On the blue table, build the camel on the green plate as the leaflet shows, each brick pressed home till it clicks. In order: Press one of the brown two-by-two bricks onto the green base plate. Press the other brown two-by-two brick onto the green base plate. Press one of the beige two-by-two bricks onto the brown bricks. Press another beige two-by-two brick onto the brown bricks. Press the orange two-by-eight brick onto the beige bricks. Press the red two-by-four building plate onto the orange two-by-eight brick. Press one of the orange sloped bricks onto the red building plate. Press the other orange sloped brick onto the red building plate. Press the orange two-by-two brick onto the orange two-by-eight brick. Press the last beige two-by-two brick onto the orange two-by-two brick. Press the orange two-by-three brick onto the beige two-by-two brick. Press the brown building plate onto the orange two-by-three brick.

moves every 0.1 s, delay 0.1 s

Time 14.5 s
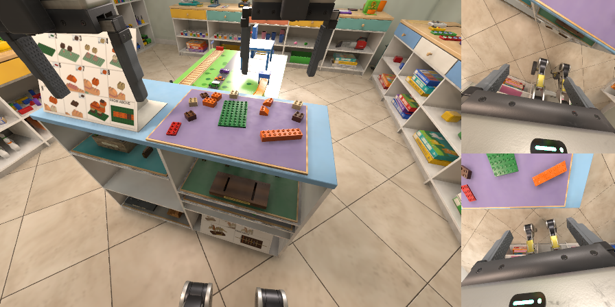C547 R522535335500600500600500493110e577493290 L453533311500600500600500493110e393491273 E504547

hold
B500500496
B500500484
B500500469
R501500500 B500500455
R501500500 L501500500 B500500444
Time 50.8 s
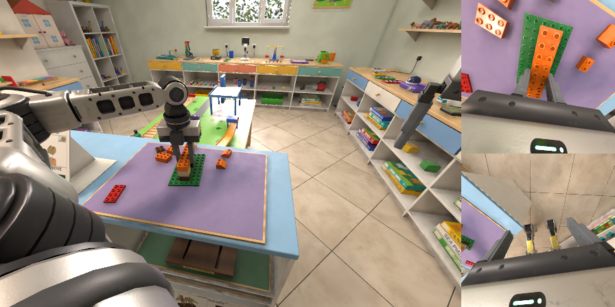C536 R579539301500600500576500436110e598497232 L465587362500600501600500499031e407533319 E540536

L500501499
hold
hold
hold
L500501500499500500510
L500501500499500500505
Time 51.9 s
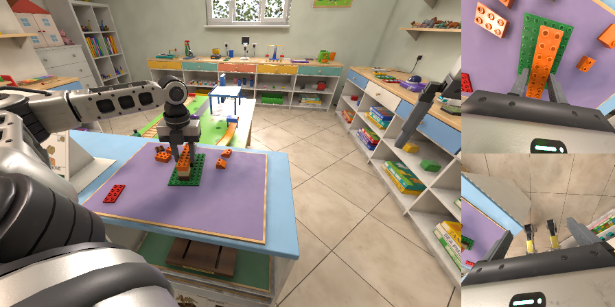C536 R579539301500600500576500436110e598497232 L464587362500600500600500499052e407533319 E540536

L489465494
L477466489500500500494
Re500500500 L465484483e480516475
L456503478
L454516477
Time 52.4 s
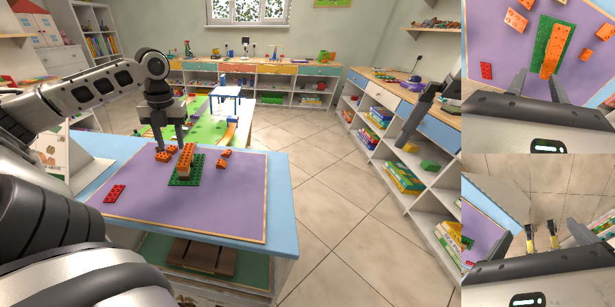C536 R579539301500600500576500436110e598497232 L453573356500600500600500499046e398539308 E540536

L454521477e475514453
L455523477e477501450
L456524478e482498451
L459524480500499500500
L463523483
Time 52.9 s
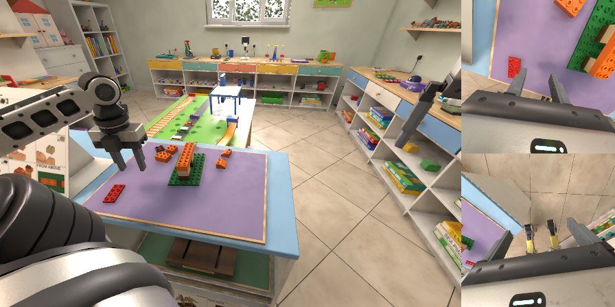C536 R579539301500600500576500436110e598497232 L427585343500600500600500500046e387543282 E540536

L472518486
L482512491
L491506496
hold
hold
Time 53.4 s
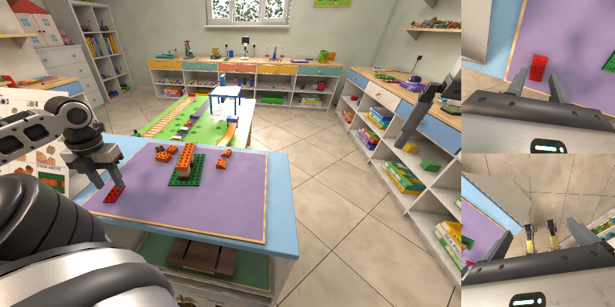C536 R579539301500600500576500436110e598497232 L416592338500600500600500500046e386544273 E540536

hold
L500513500e500504498
L500524500e501505500
L500518500e500503498
L500507500500501500460
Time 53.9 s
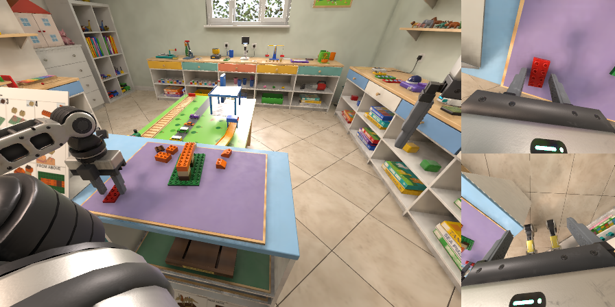C536 R579539301500600500576500436110e598497232 L416599338500600500600500500046e386545272 E540536

L500502499500500500460
L500500500500500500460
L500500500
L501498501
L507488503
L515477507
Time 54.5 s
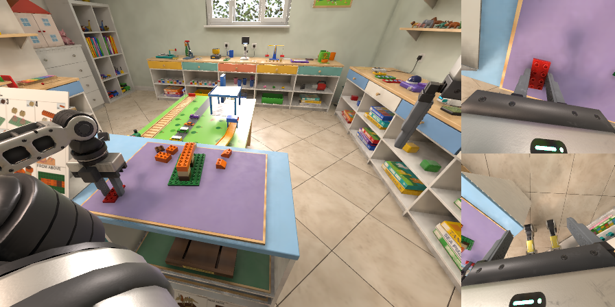C536 R579539301500600500576500436110e598497232 L417598338500600500600500500031e386545273 E540536

L528473514e504496530
L541474520e509495545
L547476524e512491550
L549479525e518488553
L550482525
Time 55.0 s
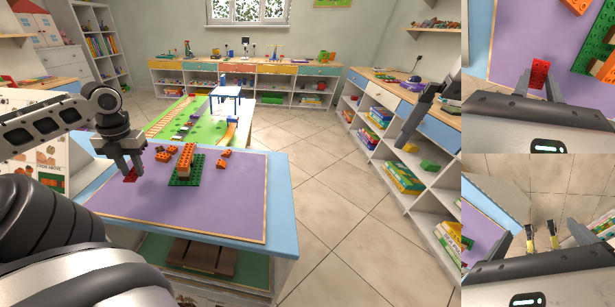C536 R579539301500600500576500436110e598497232 L434585346500600500600500500031e390542291 E540536

L550484524
L548489523
L543494521
L529503515500501500500
L515510508
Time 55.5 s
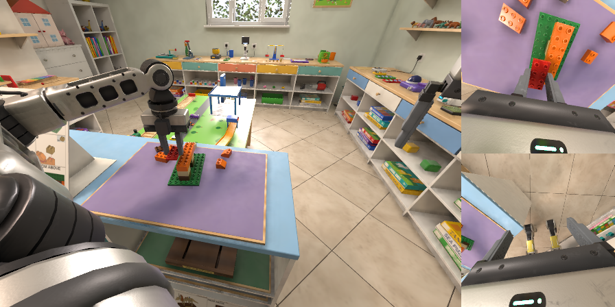C536 R579539301500600500576500436110e598496232 L462578360500600499600500499031e406533318 E540536

L506508503
hold
hold
L499500500
hold
hold
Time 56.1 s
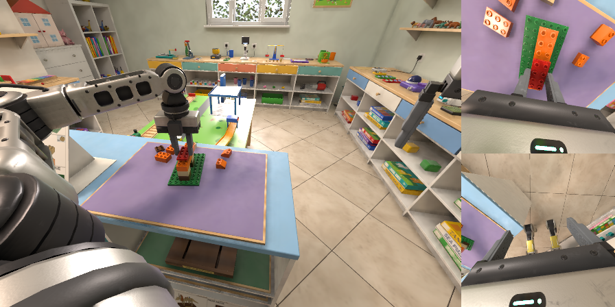C536 R579539301500600500576500436110e598496232 L464581362500600499600500499031e407533319 E540536

L500502501
L500506501
L500513500501500500500
L500518500
L499518500
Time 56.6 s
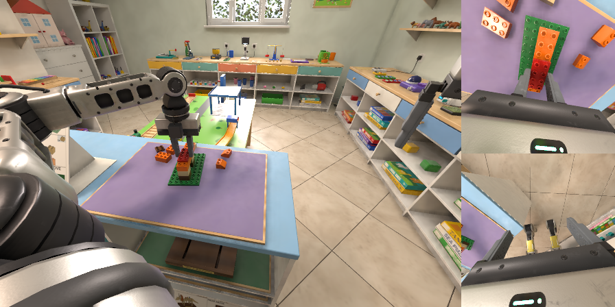C536 R579539301500600500576500436110e598497233 L465583363500600501600500499031e407533320 E540536

L499514500
L499509500
L499504499
L499503499
hold
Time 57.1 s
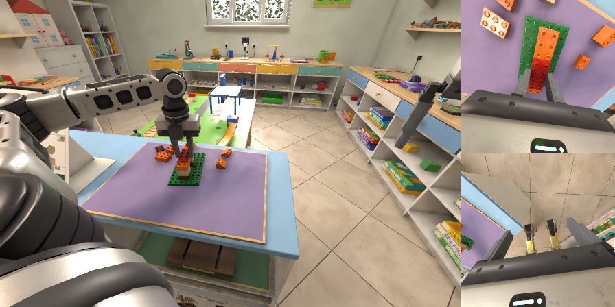C536 R579539301500600500576500436110e598497232 L465583362500600502600500499031e407533319 E540536

hold
hold
L500500500500500500500
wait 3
L500500500500500500510
L500500500500500500505
hold
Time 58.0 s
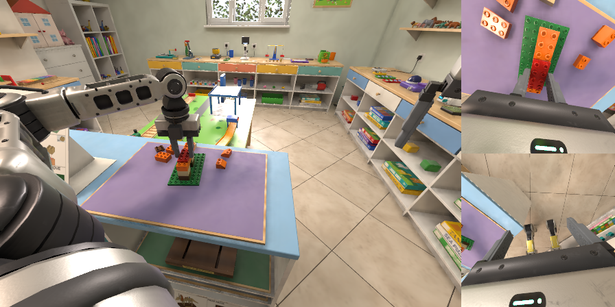C536 R579539301500600500576500436110e598496232 L465583362500600502600500499038e407533319 E540536

hold
L500500500500500500516
L500492500499500500500
L501483500498499500500
L510478503499487500500
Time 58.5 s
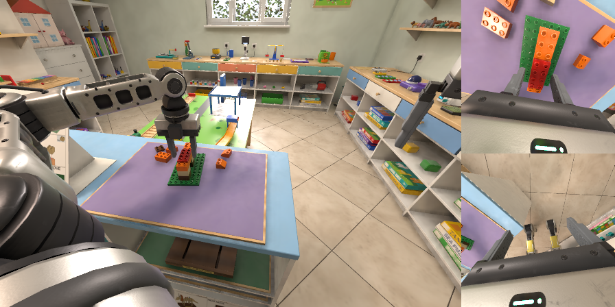C536 R579539301500600500576500436110e598496232 L465582362500600501600500499052e407533319 E540536

L522479506500473500494
L531491509500464500500
L536506510500459500500
L537517510500456500500
L535523509500455500500
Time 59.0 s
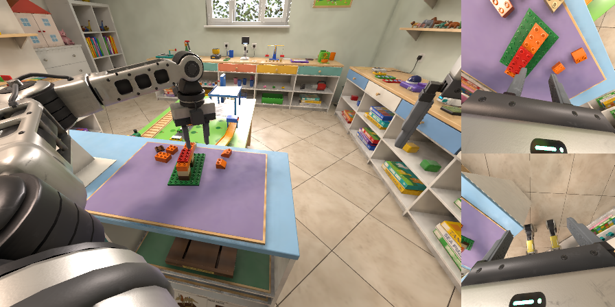C536 R579539301500600500576500436110e598496232 L479576366500600500583500556046e420530330 E540536

L529526508500457500500e524499513
L522528506501459500500
L514524504501466500500
L507519502500475499500
L503511501501486499500
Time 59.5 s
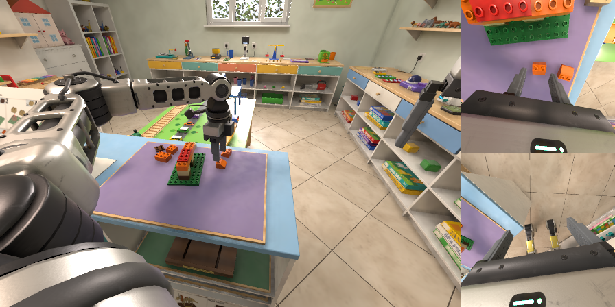C536 R579539301500600500576500436110e598496232 L492590370499600500524501597046e430531335 E540536

L500504500501495500500
hold
hold
L500510500
L500520500
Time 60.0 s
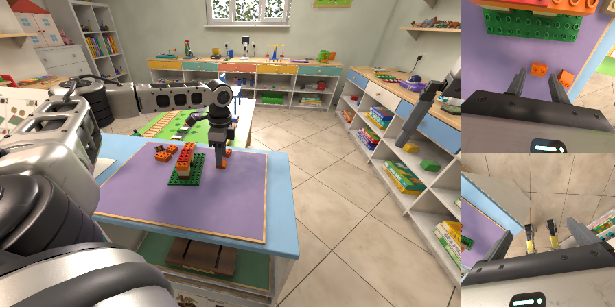C536 R579538301500600500576500436110e598496232 L492592370500600500515500599046e430532335 E540536

L500516500
L500507500500501500460
L500502500500501500460
L500500500500500500469
hold
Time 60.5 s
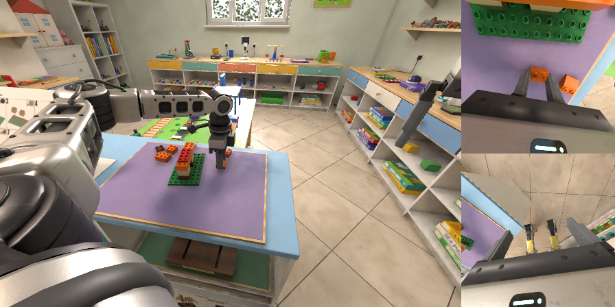C536 R579539301500600500576500436110e598496232 L492598370500600500516500599031e430534335 E540536

L500499500500501500500
L499489500500508500500
L498477499500517500500
L492468496499526500500
L484464493499532500500
L476467490500536500500
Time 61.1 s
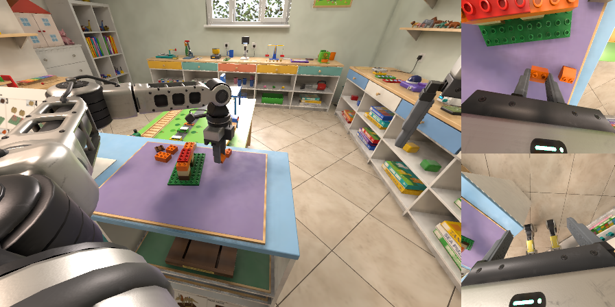C536 R579539301500600500576500436110e598496232 L491589369500600500540500592031e428532334 E540536

L471472488500538500500
L466478487499539500500
L464484485499539501500
L465492485500537501500
L468501487500534501500
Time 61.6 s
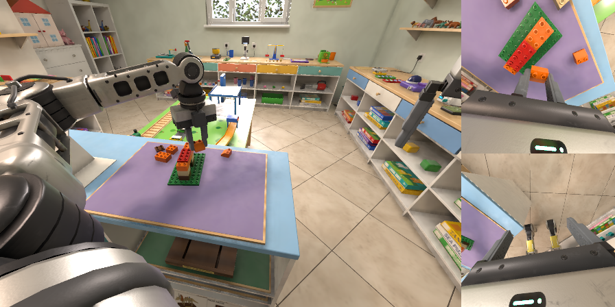C536 R579539301500600500576500436110e598496232 L472574361500600500593500536031e410532322 E540536

L479508491499527500500
L491512496499519500500
L498509499500511501500
hold
L500500500500500500500
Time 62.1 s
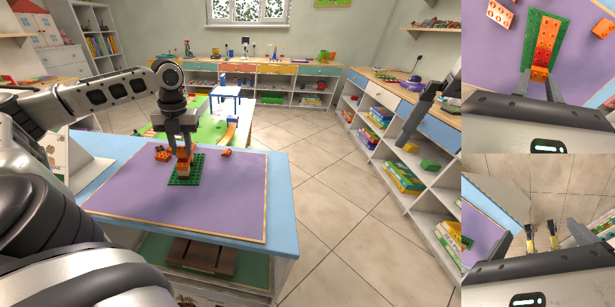C536 R579539301500600500576500436110e598496232 L464578358500600500600500498031e406533318 E540536

hold
L500501500
L500503500
L500505501500499500500
L500511501
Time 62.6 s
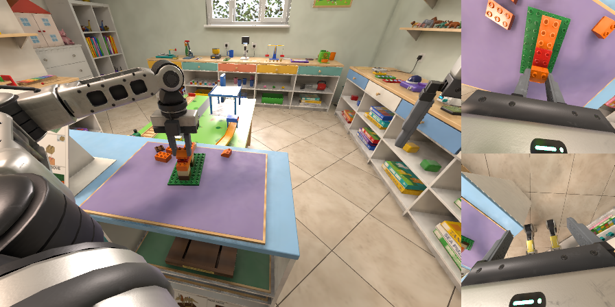C536 R579539301500600500576500436110e598496232 L464579358500600500600500499031e406533318 E540536

L500515500
L499508500
L499503500
L499502500
hold
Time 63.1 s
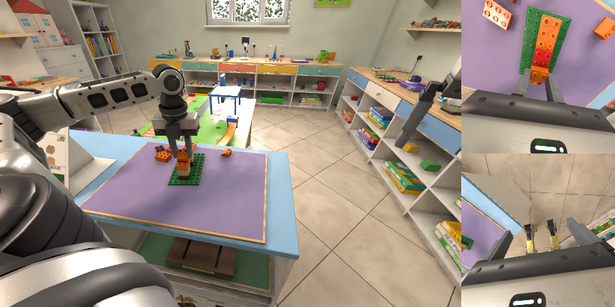C536 R579539301500600500576500436110e598496232 L464580358500600500600500500031e405533318 E540536

hold
L500500500500500500500
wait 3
L500500500500500500510
L500500500500500500506
hold
hold
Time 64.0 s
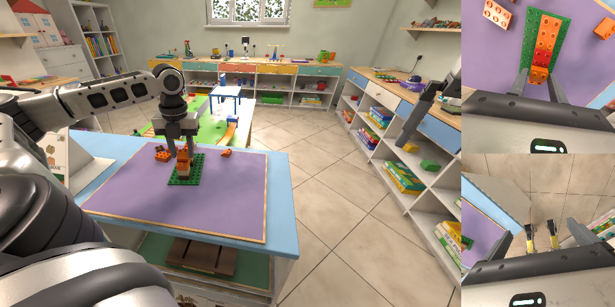C536 R579538301500600500576500436110e598496232 L464580358500600500600500500037e405533318 E540536

L500495500500499500516
L500481500500496500500
L505469504500490500500
L516466514500480500500
L527477524499472500494
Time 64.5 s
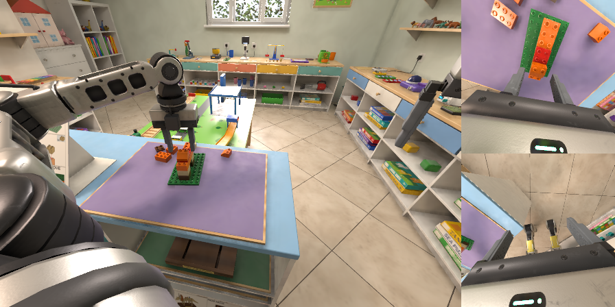C536 R579538301500600500576500436110e598496232 L466571360500600500599500512053e410532322 E540536

L535501530499468500500
L538523533500466500500
L537535533501465500500
L534539530501465500500e536503518
L531538527501467500500
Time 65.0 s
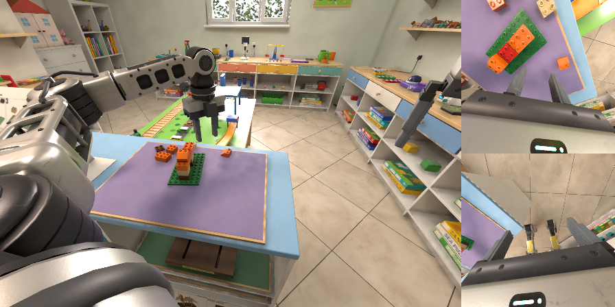C536 R579539301500600500576500436110e598496232 L485577376500600499573501568047e430531335 E540536

L526534523501471500500
L518527517501477500500
L511517511501485500500
L505508505501493499500
hold
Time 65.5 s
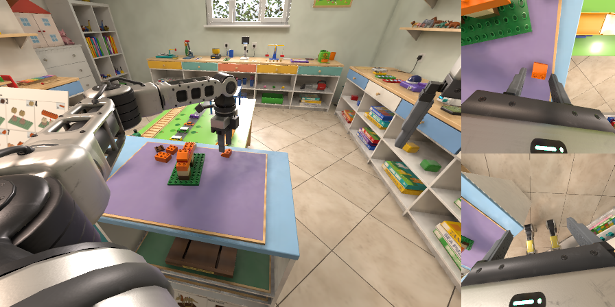C536 R579539301500600500576500436110e598496232 L496591386500600499537501593047e442535339 E540536

hold
hold
L500511500
L500520500500501501500
L500516500
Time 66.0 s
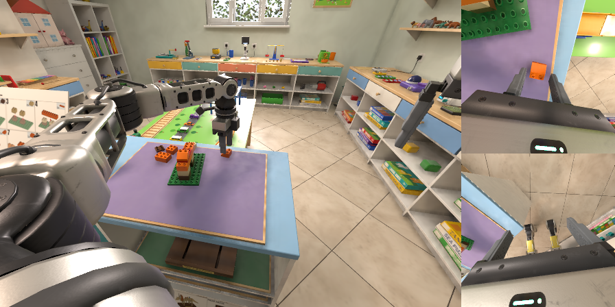C536 R579539301500600500576500436110e598496232 L496595386500600500537500593047e442536339 E540536

L500507500500500500460
L500502499500500499460
L500501500500500500460
L500500500500500500490
L499498499500502500490
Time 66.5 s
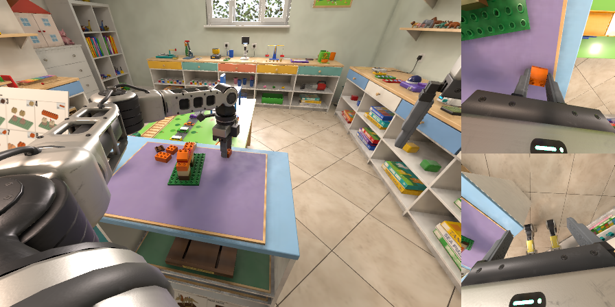C536 R579539301500600500576500436110e598496232 L496598386500600500538500593031e442537339 E540536

L495486497500510500490
L489473494500519500500
L477465487500528500500
L465463480500535500500
L458465477500538500500
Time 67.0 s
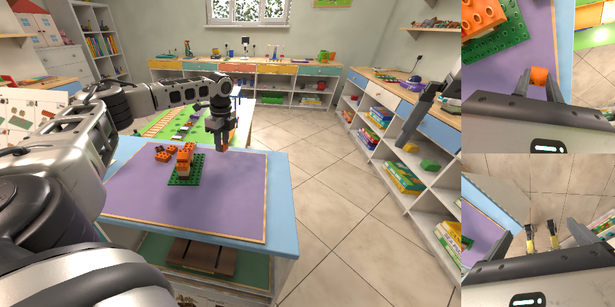C536 R579539301500600500576500436110e598497232 L489586381500600501567500574031e430533335 E540536

L456469475499539501500
L457479475499538501500
L460490477499536500500
L473503484499529500500
L487513492499520501500
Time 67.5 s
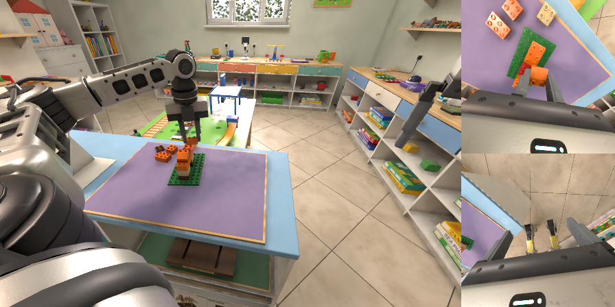C536 R579539301500600500576500436110e598497232 L466574369501600501599499513031e411532323 E540536

L497512498499511501500
L499505500500503500500
hold
hold
L500500498
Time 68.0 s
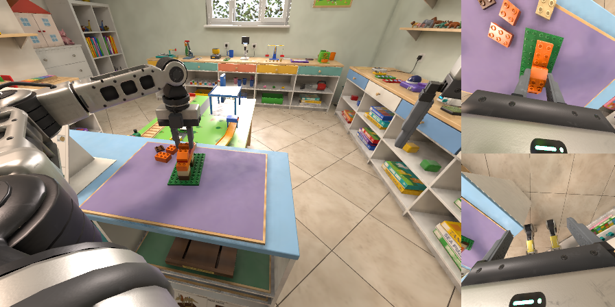C536 R579539301500600500576500436110e598496232 L464578367500600500600500499031e410533322 E540536

L500501495
L500502496
L500504499
L500511500
L500515500
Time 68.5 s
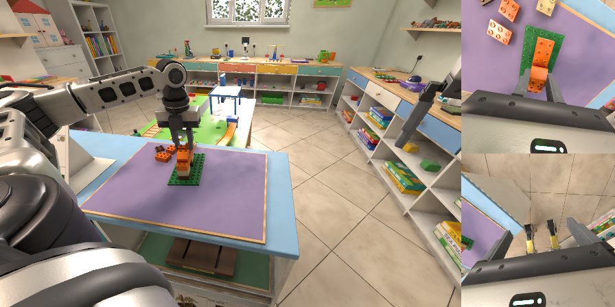C536 R579539301500600500576500436110e598496232 L464580366500600500600500499031e409533321 E540536

L499508500
L499502500
L499501500
hold
hold
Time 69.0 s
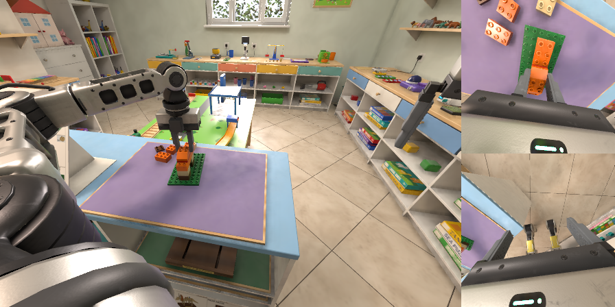C536 R579539301500600500576500436110e598497232 L464580366500600500600500499031e409533321 E540536

L500501500500500500510
L500501500500500500506
hold
hold
L500492500500500500516
L500480500
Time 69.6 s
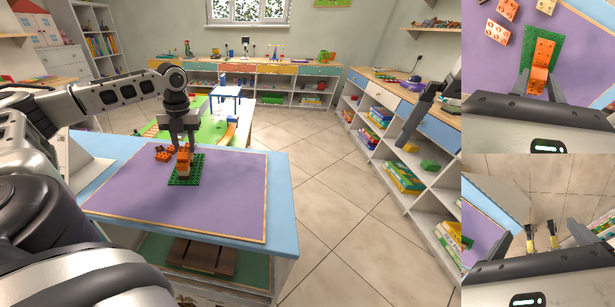C536 R579539301500600500576500436110e598496232 L464580366500600500600500499039e409533321 E540536

L495472506500503500500
L487471516500507500500
L480483525500509500488
L474504531500511500500
L473520533500511501500
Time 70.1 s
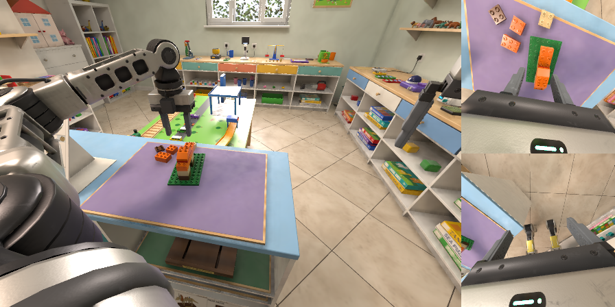C536 R579539301500600500576500436110e598496232 L458569374501600500599499488041e411532323 E540536

L474530531500511501500
L478534527500511500500
L482536522500511500500
Re500501500 L487532516501510500500e504501503
L493526508501507500500
